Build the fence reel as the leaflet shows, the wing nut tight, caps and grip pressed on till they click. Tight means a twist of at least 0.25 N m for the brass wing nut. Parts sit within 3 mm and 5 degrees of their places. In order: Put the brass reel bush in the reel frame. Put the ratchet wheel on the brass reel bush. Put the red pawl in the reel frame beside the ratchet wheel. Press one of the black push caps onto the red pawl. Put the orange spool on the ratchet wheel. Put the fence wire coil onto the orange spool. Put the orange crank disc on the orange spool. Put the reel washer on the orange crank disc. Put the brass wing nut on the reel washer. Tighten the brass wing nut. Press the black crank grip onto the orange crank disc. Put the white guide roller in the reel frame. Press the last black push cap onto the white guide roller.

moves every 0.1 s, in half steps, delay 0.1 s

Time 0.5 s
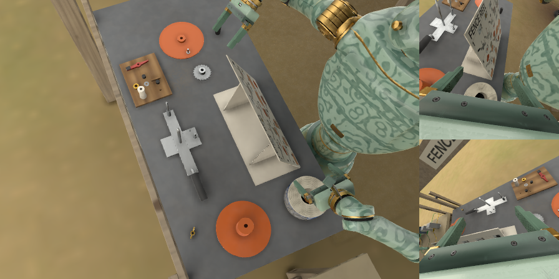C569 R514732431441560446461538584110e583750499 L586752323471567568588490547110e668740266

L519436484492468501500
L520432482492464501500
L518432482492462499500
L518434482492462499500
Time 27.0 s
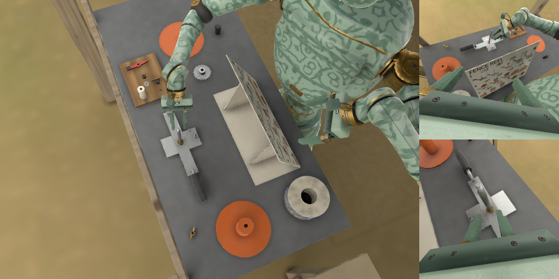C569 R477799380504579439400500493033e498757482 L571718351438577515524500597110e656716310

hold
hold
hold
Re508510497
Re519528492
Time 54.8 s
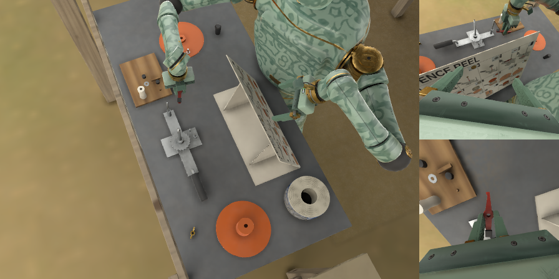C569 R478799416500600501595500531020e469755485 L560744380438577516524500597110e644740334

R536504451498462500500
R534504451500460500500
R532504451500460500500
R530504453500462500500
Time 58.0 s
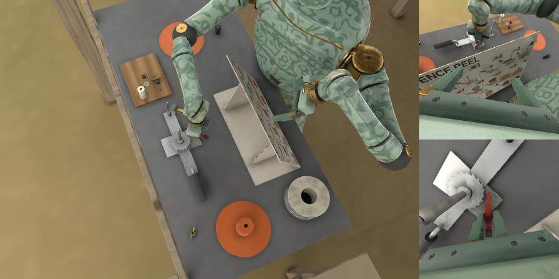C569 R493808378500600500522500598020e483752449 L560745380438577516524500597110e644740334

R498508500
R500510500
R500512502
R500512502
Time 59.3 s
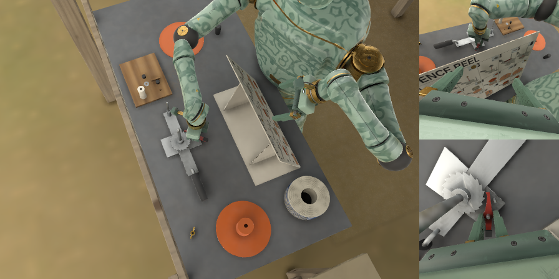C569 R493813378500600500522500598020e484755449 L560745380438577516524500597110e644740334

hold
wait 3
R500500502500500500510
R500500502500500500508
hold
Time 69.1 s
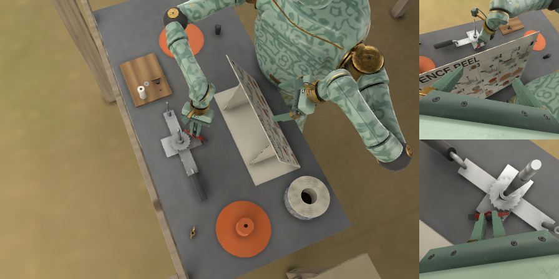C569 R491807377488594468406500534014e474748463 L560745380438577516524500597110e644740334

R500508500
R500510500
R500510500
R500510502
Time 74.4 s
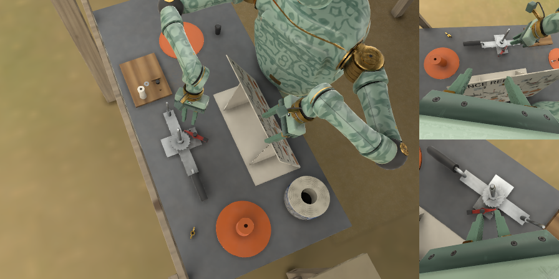C569 R485788383487593467406499533025e471738469 L547742353445583497493499600073e637733333

R463418535 L463534407499472492500
R467422533 L468544409499474492500
R470430529 L474550410499474492500
R478448522 L478556412499476494500
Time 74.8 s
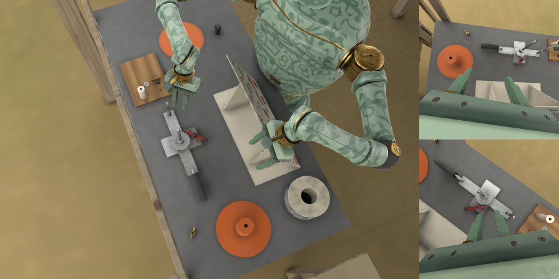C569 R477769391488593466406500533025e468727479 L539751332453587487471499596073e630734333

R485466515 L480560413499478494500
R493484507 L484566417499480494500
R496494502 L489568421502482496500
L495572422502482496500
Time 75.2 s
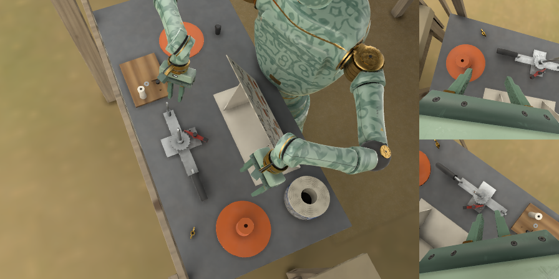C569 R475765393488593467406500533025e468725481 L536762316459589482459500591073e627737333

L499576426502484496500
L503578427500486496500
L506578429500488496500
L506576435500490498500
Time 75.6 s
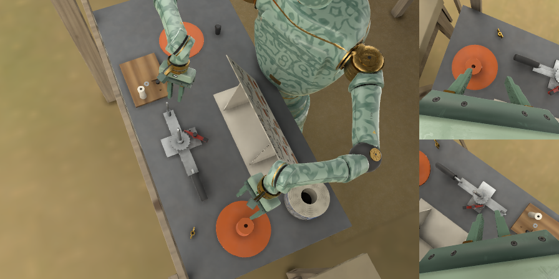C569 R475765393488593467406499533025e468725481 L535780299464591479449500586073e622745334

L509568445500490498500
L508552459
L506534473498496500500
L503516488
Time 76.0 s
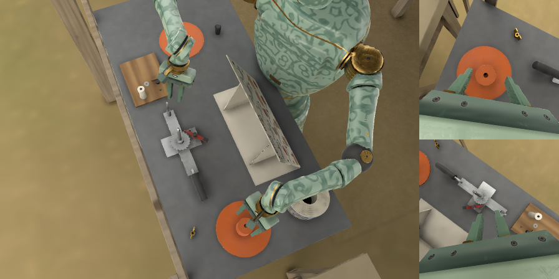C569 R475765393488593467406499533025e468725481 L536791290466591478445500583073e620748335

L502504496
L502500500500500500500
hold
hold
hold
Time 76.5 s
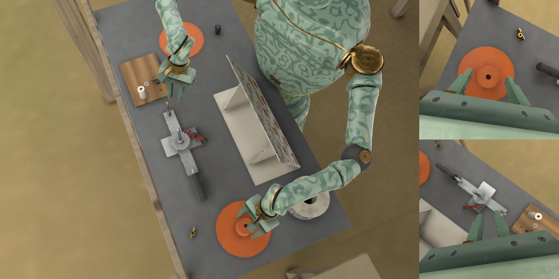C569 R475765393488593467406500533025e468725481 L537792289466591477444500583073e619749335

hold
hold
L500498502
L500496502
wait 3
L500506500
L500512500
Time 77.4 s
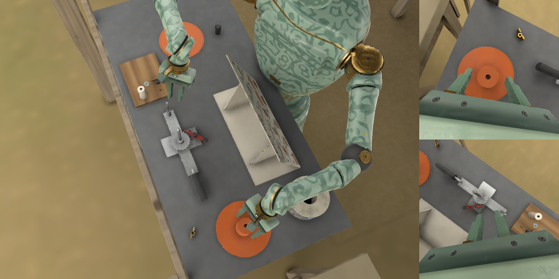C569 R475765393488593467406500533025e468725481 L537792289466591477444500583073e619749335

L498522502
L498528502
L500534502
L500532500
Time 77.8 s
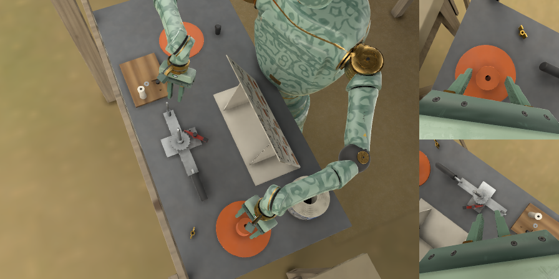C569 R475765393488593467406500533025e468725481 L536797289466591477444500583073e619751335

L500530500
L500526502
L502520502
L502514502
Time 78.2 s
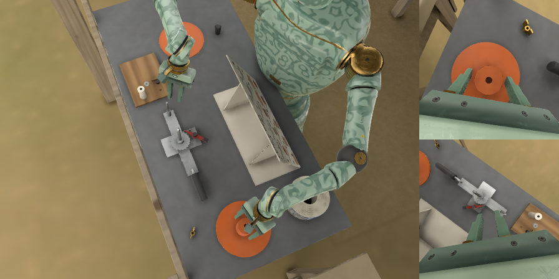C569 R475765393488593467406500533025e468725481 L536804289466591477444500583073e619755336

hold
hold
L500498500500500500460
L500498500500500500460
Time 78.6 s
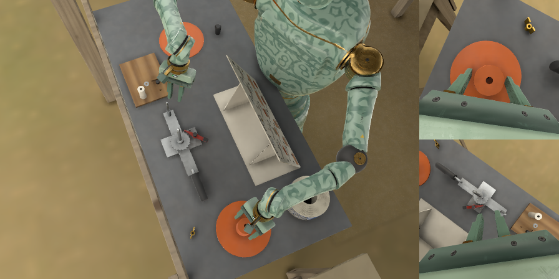C569 R475765393488593467406500533025e468725481 L536805289466591477444500583073e619756336

L500498500500500500460
L500498502500500500490
L500498502500500500490
L500498502500500500490
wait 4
L502490500
L502480500
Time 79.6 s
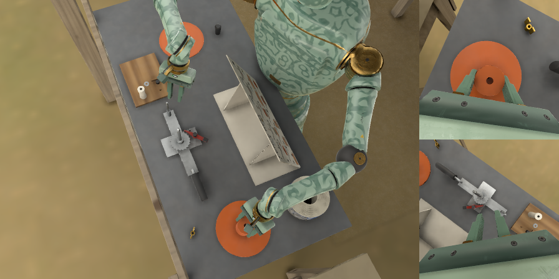C569 R475765393488593467406500533025e468725481 L536805289466591477444500583054e618756336

L502464500
L504450502
L518440500500498500500
L532436499500496500500
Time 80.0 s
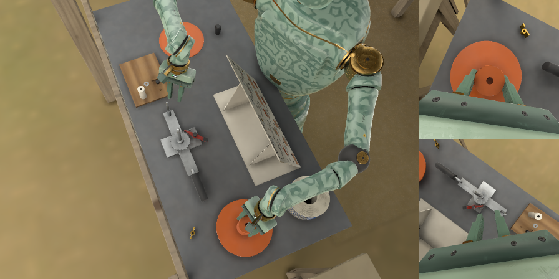C569 R475765393488593467406500533025e468725481 L537797289466591477444500583054e619752336

L552436497500496500500
L566436498500496500500
L576436497500496500500
L580440499502494500500
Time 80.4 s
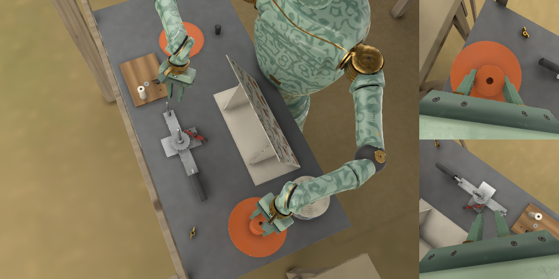C569 R475765393488593467406500533025e468725481 L548784288467591476442501581054e629746334

L576444499
L568450500500496500500
L552462499
L534474501
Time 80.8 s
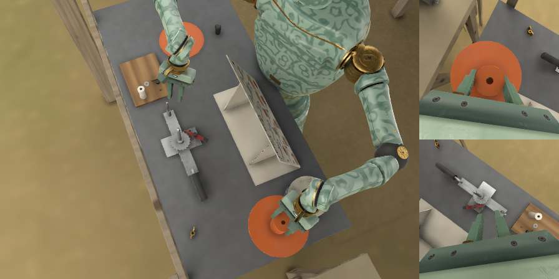C569 R475765393488593467406500533025e468725481 L564773288468591475439500579054e644740334

L516486501
hold
hold
B500501499
B501504491
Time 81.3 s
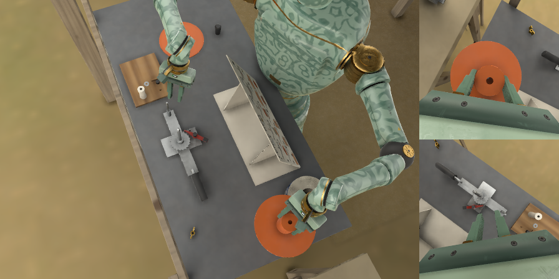C569 R475765393488593467406500533025e468725481 L566771288468591475439500579054e646740334

B503512477
B506520460
B509528446
B510533436
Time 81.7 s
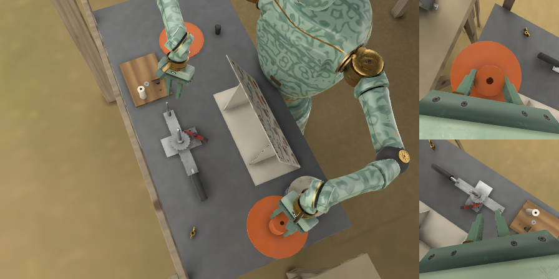C569 R473765397486593467408500539025e472725485 L558771286467591477444500583054e640740328

B511536430
B511536429
B511534432
B510530441
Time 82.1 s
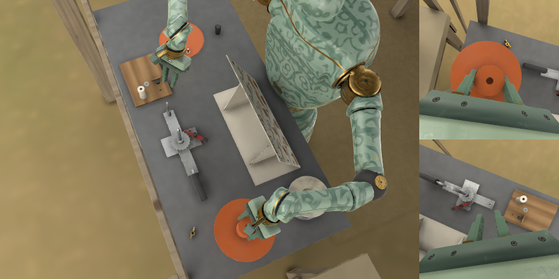C569 R469765410479593471417499557025e485725497 L530771285463591484461500592054e618740309

B508525452
B505517467
B502508484
hold
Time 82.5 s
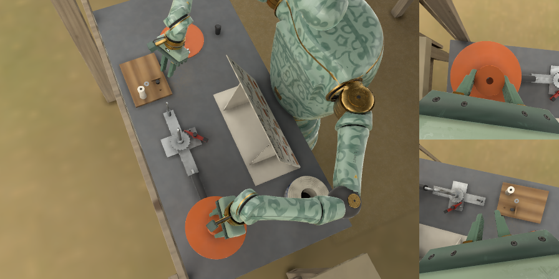C569 R467765420476594474427499568025e495725504 L509771287461592490475500597054e600740299

hold
hold
hold
hold
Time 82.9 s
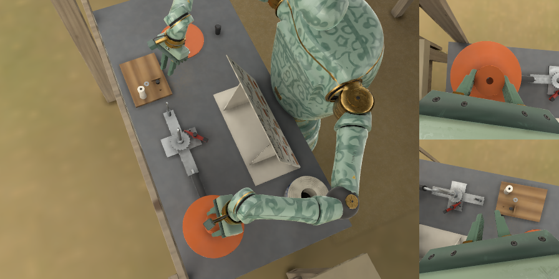C569 R467765421475593474427500568025e496725504 L508771287461591490476500597054e600740298

hold
hold
Le506490499
Le506472497
Le506462497
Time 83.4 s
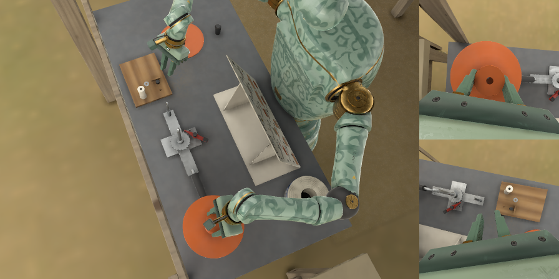C569 R467765420475593474427499568025e496725504 L508771287461591490476500597054e600739298

Le508460499
Le508460501
Le508458503
Le506458503
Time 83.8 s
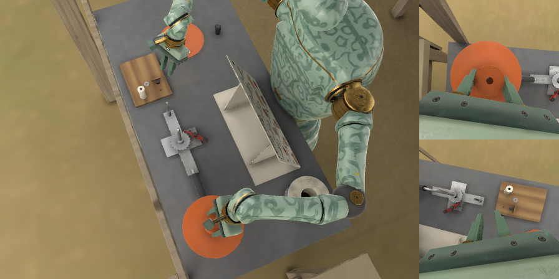C569 R467765421475593474427499568025e496725504 L508771287461591490476500597054e602729298

Le502460504
Re500500500 Le503464506
Le501460510
Le501458510
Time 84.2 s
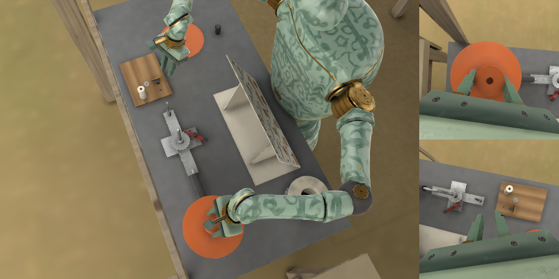C569 R466765420475593474427500568025e496725504 L508771287461592490476500597054e602723299

Le499456512
L500496500e495454514
L502496500e497470510
hold
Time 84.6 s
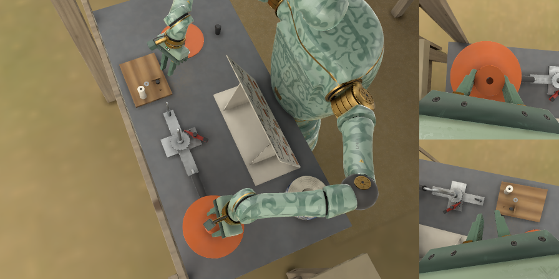C569 R466765420475593474427499568025e496725504 L508771287461592490476500597054e601713302

hold
hold
hold
L497496514500502500500
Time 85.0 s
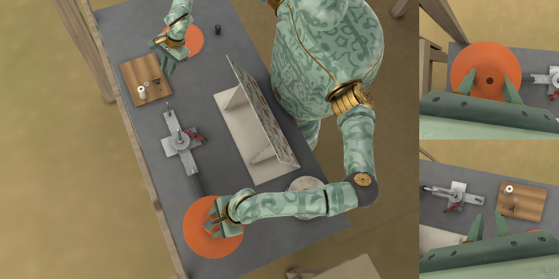C569 R467765420475593474427499568025e496725504 L508771287461592490476500597054e601713302

L491492531500504500500e496508498
L483488556500510500500e492516497
L477482574500512502500
L470476589500516502500
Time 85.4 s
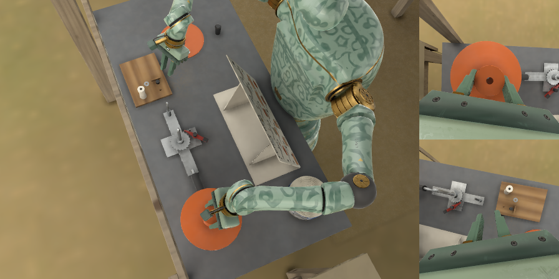C569 R467765420475593474427499568025e496725504 L505769298460591492482501598054e599714302

L467472597500516500500
L467472599500516500500
L467474597502516500500
L465474598502518502500
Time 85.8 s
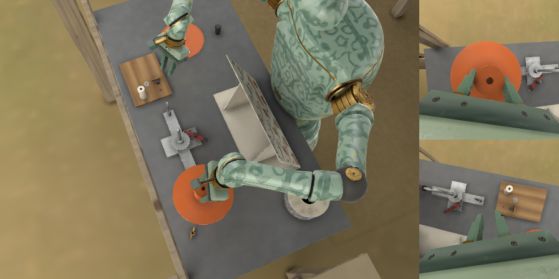C569 R467765421475593474427499568025e496725504 L498764318460592497493500600054e591710306

L465476600500516502500
L465476600500516500500
L465478598500516500500
L463484598500516500500e447482541
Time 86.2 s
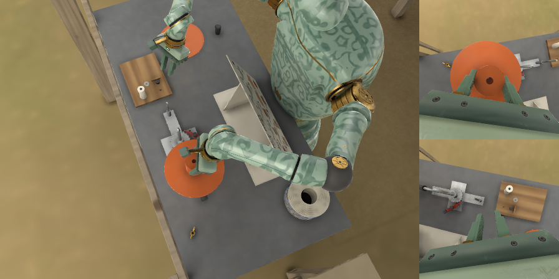C569 R467765421475593474427499568025e496725504 L490760339460592502505500600054e581706313

L463490598500516502500e448482545
L463494598500516502500
L462500596500514502500
L464512590500514500500
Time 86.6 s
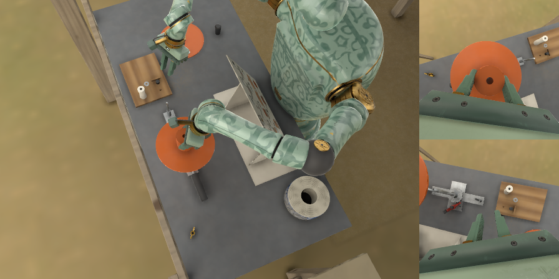C569 R467765421475593474427499568025e496725504 L483759357460591506515500599054e572704320

L467520577500514500500
L475520556500510502500
L485514533500506502500
L493506515
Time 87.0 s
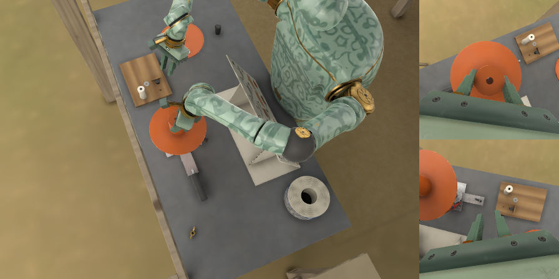C569 R466765421475593474427499568025e496725504 L477764372460591509524500597054e561706330

hold
L502498500
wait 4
L502500500
L502502500
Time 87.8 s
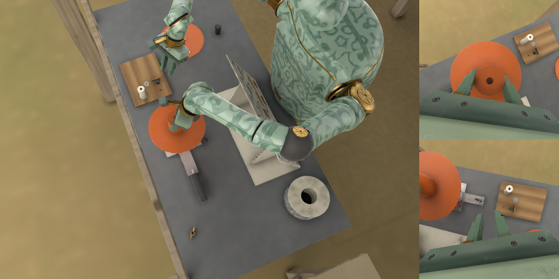C569 R467765421475593474427500568025e496725504 L476764373460591509524500597054e560707330

L502506502
L504508502
L504508502
L504508500
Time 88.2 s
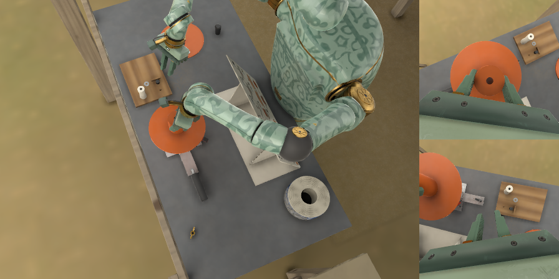C569 R467765421475593474427500568025e496725504 L477766373460591509524500597054e560707330

L502508502
L502510502
L502510502
L502508500
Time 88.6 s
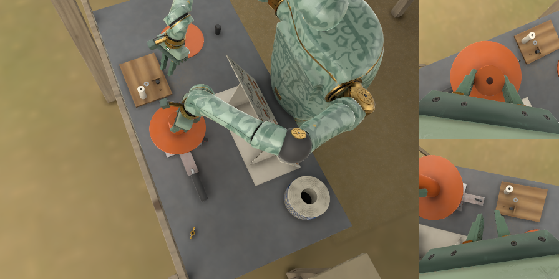C569 R467765421475593474427500568025e496725504 L477768373460591509524500597054e560708330

L502508500
L502508500
L502510500
L502508500
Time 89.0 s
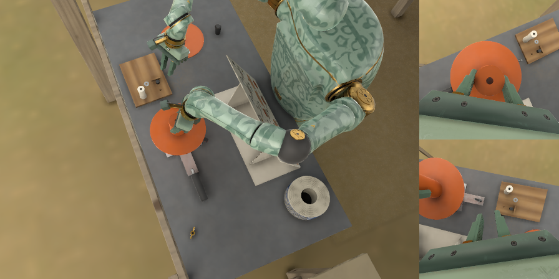C569 R467765421475593474427500568025e496725504 L477770373460591509524500597054e560709329

L502508502
L502508502
L502508502
L502506500
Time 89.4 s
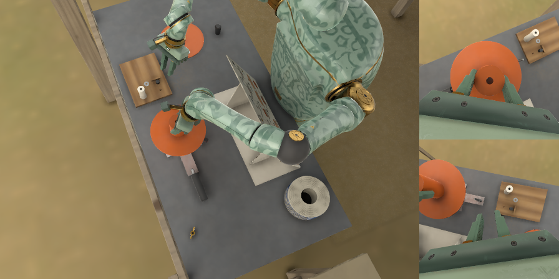C569 R467765421475593474427500568025e496725504 L477773373460591509524500597054e559711329

L502504500
hold
hold
hold
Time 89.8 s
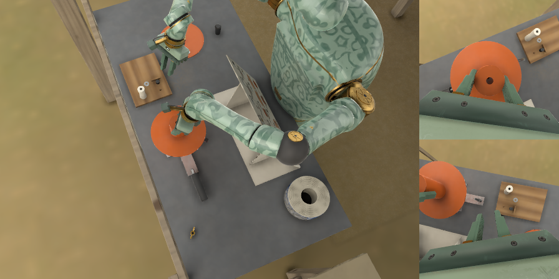C569 R467765421475593474427500568025e496725504 L477774373460591509524500597054e559711329

L500508500
L500522500
L502540500
L502554500
L502564500
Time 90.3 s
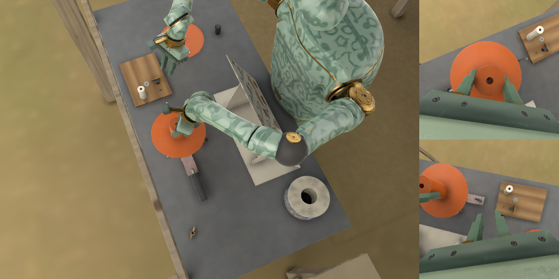C569 R467765421475593474427499568025e496725504 L477779373460591509524500597054e558714329

L502564502
L502552502
L502538500
L502522500
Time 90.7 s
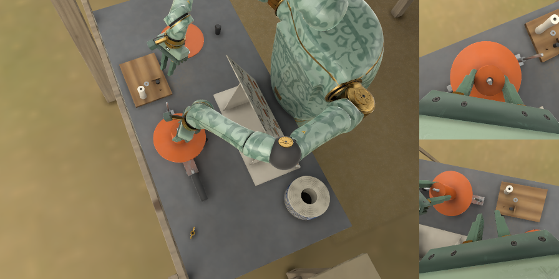C569 R467765421475593474427500568025e496725504 L477793373460591509524500597054e556722328

L502510500500500498500
L502502500
hold
hold
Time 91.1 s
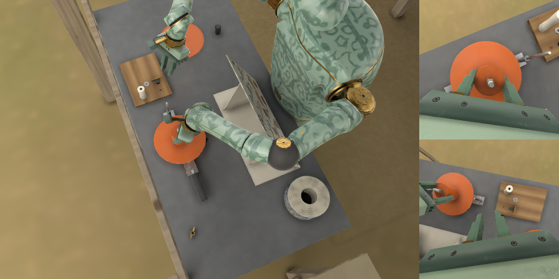C569 R467765421475593474427500568025e496725504 L477795373460591510524500597054e556723329

L500498500500500500500
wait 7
L500498500500500500510
L500498500500500500509
hold
